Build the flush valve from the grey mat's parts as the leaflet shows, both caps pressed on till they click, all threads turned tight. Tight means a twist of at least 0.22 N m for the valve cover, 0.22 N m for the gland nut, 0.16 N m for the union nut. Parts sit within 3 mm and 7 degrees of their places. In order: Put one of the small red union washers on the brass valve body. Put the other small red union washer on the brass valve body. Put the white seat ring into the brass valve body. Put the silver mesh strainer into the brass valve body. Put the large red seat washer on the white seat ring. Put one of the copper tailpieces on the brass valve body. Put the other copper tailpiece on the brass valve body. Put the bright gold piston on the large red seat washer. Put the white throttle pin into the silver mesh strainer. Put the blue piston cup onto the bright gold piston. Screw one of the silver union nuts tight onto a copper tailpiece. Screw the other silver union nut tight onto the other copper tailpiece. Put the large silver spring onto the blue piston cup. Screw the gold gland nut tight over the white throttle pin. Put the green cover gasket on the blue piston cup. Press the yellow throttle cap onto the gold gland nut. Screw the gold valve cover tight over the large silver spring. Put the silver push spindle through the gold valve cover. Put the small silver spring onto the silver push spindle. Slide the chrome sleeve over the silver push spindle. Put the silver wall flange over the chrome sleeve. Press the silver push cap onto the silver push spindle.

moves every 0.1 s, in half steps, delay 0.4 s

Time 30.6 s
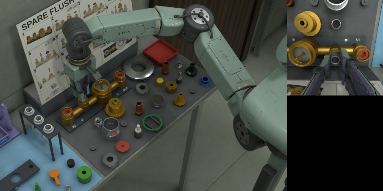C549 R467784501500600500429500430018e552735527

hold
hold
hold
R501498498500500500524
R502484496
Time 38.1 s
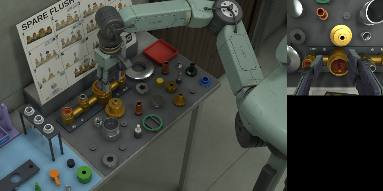C549 R495780507499600500429500430042e578733536

R537528480
R515516492
hold
hold
R500500500
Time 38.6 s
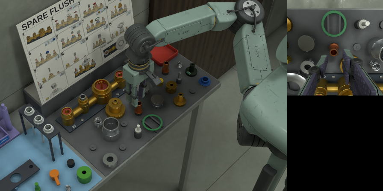C549 R511787499499600500429500430030e592735538

R500504500
R500516500
R502530501
R502538501
R500534500500500500484
R500522500
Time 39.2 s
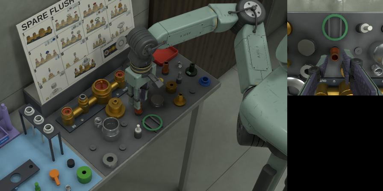C549 R511789499500600500429500430030e593736538

hold
hold
hold
hold
R500500500500500500497
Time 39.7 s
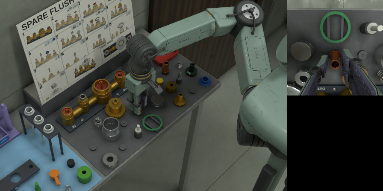C549 R512796499500600500429500430018e593739539

R500500500500500500497
R500500500500500500497
R500500500500500500497
R500496500500500500497
R500476500500500500497
R496454500
R475438496
R449438490
R420446485
R400454481
